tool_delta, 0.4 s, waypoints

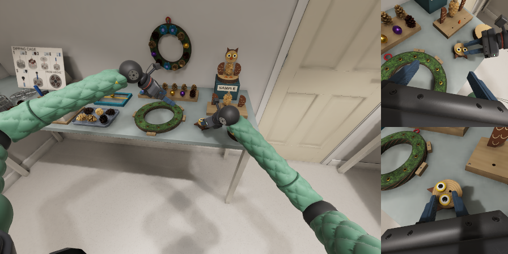R 85 541 634, -38 69 62, 85 0 52, 34. L -111 399 654, 60 74 30, 45 0 -90, 110. Base. Camera 585, 0 67 74, 100 0 0

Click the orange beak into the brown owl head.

R505499495500500500500 L506502509501499499500 B500500500
